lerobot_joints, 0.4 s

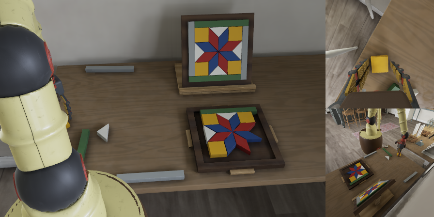R joints -16 17 41 95 0 27 -17, 515 141 33, 0 0 -100, 56 -83 0, 70. Torso joints 237. Base. Camera -317 -177 870, 72 -6 -70, -8 -100 0
{"j1.pos": -16.2, "j2.pos": 17.1, "j3.pos": 41.5, "j4.pos": 94.7, "j5.pos": -0.4, "j6.pos": 26.7, "j7.pos": -17.2, "grip.pos": 53, "t1.pos": 237.1, "forward.pos": 0.0, "left.pos": 0.0, "turn_left.pos": 0.0}

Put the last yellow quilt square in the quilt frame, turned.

{"j1.pos": -16.3, "j2.pos": 17.1, "j3.pos": 41.5, "j4.pos": 94.6, "j5.pos": -0.4, "j6.pos": 26.8, "j7.pos": -17.2, "grip.pos": 36, "t1.pos": 237.1, "forward.pos": 0.1, "left.pos": -0.1, "turn_left.pos": 0.0}
